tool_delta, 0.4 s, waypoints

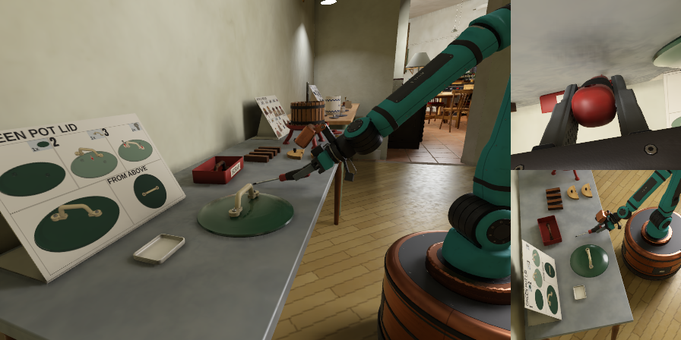R 126 271 838, -77 57 30, -36 0 -93, 31. Camera 319, -1 28 96, 100 5 0

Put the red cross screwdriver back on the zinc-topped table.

R528500513500501500495
